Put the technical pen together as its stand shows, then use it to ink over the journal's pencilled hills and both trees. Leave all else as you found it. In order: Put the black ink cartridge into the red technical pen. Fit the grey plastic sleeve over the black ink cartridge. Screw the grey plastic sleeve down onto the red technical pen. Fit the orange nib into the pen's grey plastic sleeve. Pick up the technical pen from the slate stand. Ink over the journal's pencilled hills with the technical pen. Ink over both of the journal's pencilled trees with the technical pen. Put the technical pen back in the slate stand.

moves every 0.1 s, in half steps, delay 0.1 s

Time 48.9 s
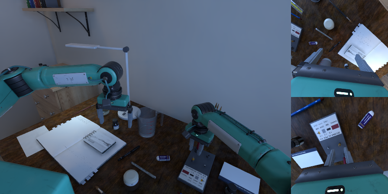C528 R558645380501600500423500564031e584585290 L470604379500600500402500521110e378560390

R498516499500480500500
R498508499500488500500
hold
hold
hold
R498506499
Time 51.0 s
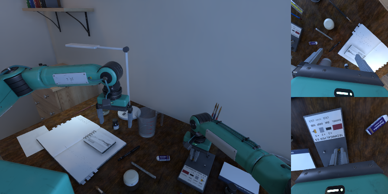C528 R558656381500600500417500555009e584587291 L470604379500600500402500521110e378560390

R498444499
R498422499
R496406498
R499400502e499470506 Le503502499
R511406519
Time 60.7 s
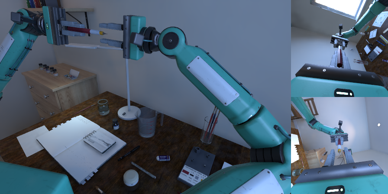C528 R467516379407492537508400497032e577573310 L452514383593507463491599494012e337577390

R527500486e510508478
R541502479
R543502478 L495502497
R534502483 L487508500501500503500
R518500491 L493530497503498508500
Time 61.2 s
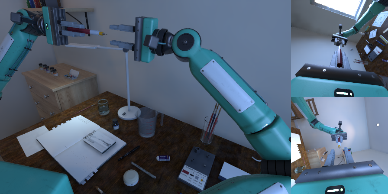C528 R477516375407492537508400497032e580577302 L451515383593507463490599494012e336577390

R504498495 L509562485507498519500e486498496
L528590473510500527500e495492497
L534602470512500530500e496490498
L531608472511498532500
L522612477512498535500
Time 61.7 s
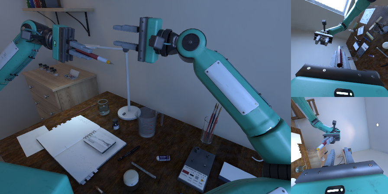C528 R478516375407492537508400497032e580577302 L457538378589531466468595502012e333576389

L513616482514498535500
L506616487514498535500
L499614493514498535500
L490612498513498537500e498490499
L480610506513498537500e496490498
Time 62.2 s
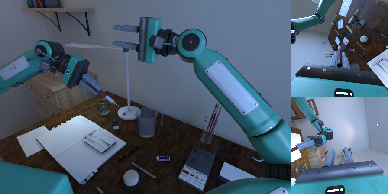C528 R478516375407492537508400497032e580577302 L459570375574562473439578512012e334574389

L468606511513498537500e495492497
L459604516512498536500e490500498
L449602520512498535500e486504496
L440598525512500535500e483502494
L431592529512500535500
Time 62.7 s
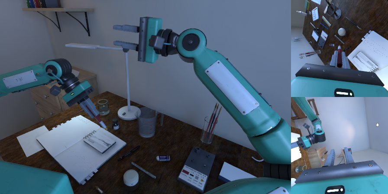C528 R478516375407492537508400497032e580577302 L448598380550585482417552518012e330574388

L427584534513498533500
L421580536511498532500
L414574537512498530500
L410570537511498529500
L408564536511500527500e464504483
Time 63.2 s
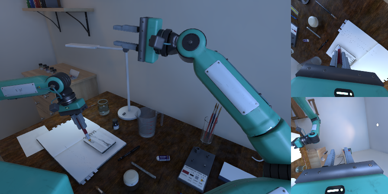C528 R478516375407492537508400497032e580577302 L427620390524597492405525521012e321576384

L407560538510500527500e460502481
L406554535509498524500
L410548533508498521500
L424540526507500519500
L450530516506500511500
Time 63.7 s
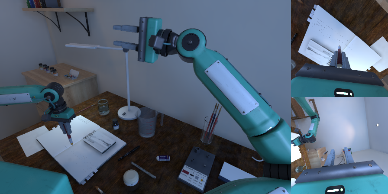C528 R478516375407492537508400497032e580577302 L403634399503600499402504521012e311578378

L474518508504500506500
L493508501501500503500
L498500499
hold
hold
hold
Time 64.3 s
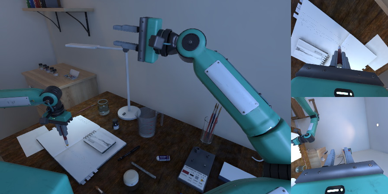C528 R478516375407492537508400497032e580577302 L400637400500600500402500521012e309579378

hold
L501496498
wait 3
L499500497
L498504495
L498508495
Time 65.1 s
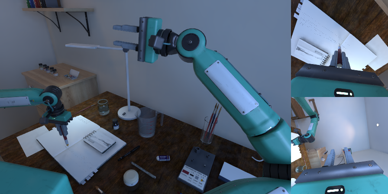C528 R478516375407492537508400497032e580577302 L400637400501600500402500521012e309579378

L497510496
L498510499
L498510499
L499508497
L499498497
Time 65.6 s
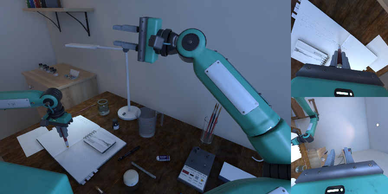C528 R478516375407492537508400497032e580577302 L400639400501600500402500521012e309580378

hold
hold
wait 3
L498502499
L498504499
L502504496
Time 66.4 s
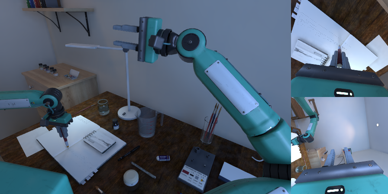C528 R478516375407492537508400497032e580577302 L400639400501600500402501521012e309580378

L504502495
L509502495
L511502494
L512502493
L511502490
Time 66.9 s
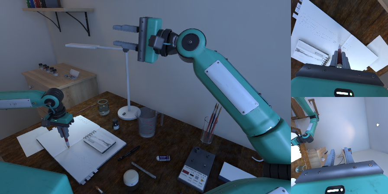C528 R478516375407492537508400497032e580577302 L402639399500600501402500521012e311580379

L512502488
L512502488
L515502487
L512504488
L510504489
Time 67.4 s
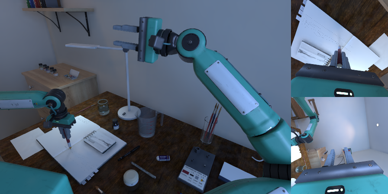C528 R478516375407492537508400497032e580577302 L405639397500600501402500521012e313580380

L510504489
L510504489
L511504490
L513504491
L512504493
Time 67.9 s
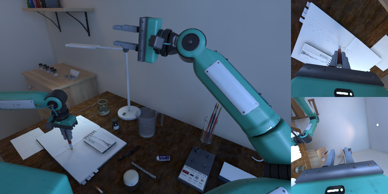C528 R478516375407492537508400497032e580577302 L408639395500600501402500521012e316580382

L511504494
L513504495
L512504493
L511504492
L510504489
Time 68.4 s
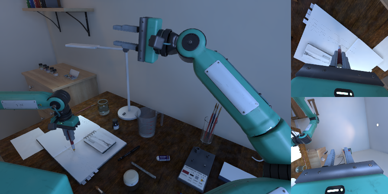C528 R478516375407492537508400497032e580577302 L411639394500600501402500521012e318580383

L510504487
L511504485
L512504488
L511504490
L511504492
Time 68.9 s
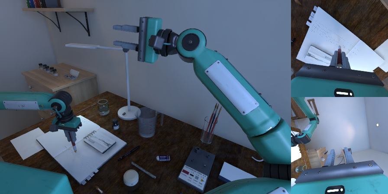C528 R478516375407492537508400497032e580577302 L414639392500600501402500521012e321580384

L512504493
L512504493
L512504493
L512504493
L512504493
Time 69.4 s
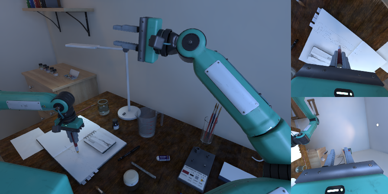C528 R478516375407492537508400497032e580577302 L417639391500600501402500521012e324580386

L512504493
L512504493
L512504493
L513504491
L511504490
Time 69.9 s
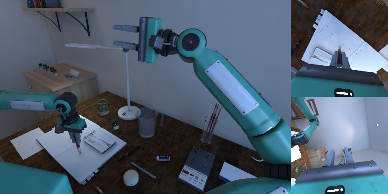C528 R478516375407492537508400497032e580577302 L420639389500600501402500521012e327581387

L511504490
L511504490
L511504490
L511504490e514498504
L511504490
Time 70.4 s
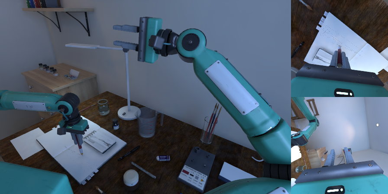C528 R478516375407492537508400497032e580577302 L423639387500600501402500521012e330580388

L510504489
L508504488
L506504487
L505504485
L505504485
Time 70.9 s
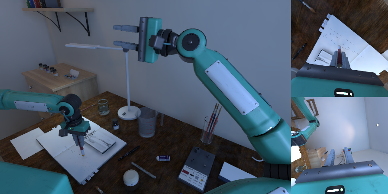C528 R478516375407492537508400497032e580577302 L426639385500600501402500521012e332580389

L503504484
L501504487
L501504489
L500504491
L501498494
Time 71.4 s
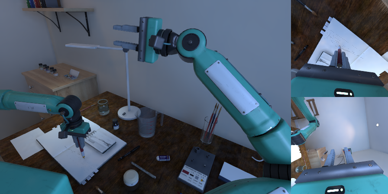C528 R478516375407492537508400497032e580577302 L426639383500600501402500521012e333580389

L496494498
L482490505
L466488511
L457492515
L459498516
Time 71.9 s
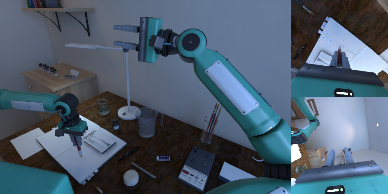C528 R478516375407492537508400497032e580577302 L421637385501600500402501521012e327579387

L475502510
hold
L498498499502500501500
L499498497
hold
